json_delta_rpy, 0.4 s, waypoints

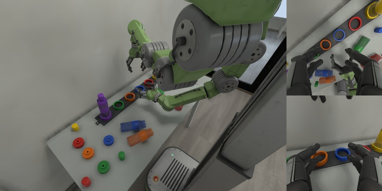R 488 -103 860, 96 -20 -21, -20 -98 0, 72, tips 19 -44 146, 18 44 147, -18 44 147, -18 -44 147. L 556 -116 991, 0 1 -100, -60 -80 -1, 61, tips 18 39 146, 18 -38 147, -18 -39 146, -18 39 146. Base. Camera 12 485 1507, 45 -57 -69, -77 -64 2

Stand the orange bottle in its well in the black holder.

{"right": {"position": {"x": 0.0, "y": -0.1, "z": -0.1}, "thumb": {"thumb_x": 0.0, "thumb_y": -0.8, "thumb_z": 0.0}, "index": {"index_x": 0.0, "index_y": -0.4, "index_z": 0.0}, "middle": {"middle_x": 0.0, "middle_y": -0.1, "middle_z": 0.1}, "ring": {"ring_x": 0.0, "ring_y": 0.1, "ring_z": 0.1}}, "left": {"position": {"x": -0.1, "y": 0.2, "z": -0.2}, "thumb": {"thumb_x": 0.7, "thumb_y": -0.1, "thumb_z": 0.1}, "index": {"index_x": 0.0, "index_y": -0.4, "index_z": 0.0}, "middle": {"middle_x": 0.0, "middle_y": -0.2, "middle_z": 0.1}, "ring": {"ring_x": 0.0, "ring_y": 0.9, "ring_z": -0.1}}, "base": {"forward": -3.3, "left": 71.0, "turn_left": 0.0}}
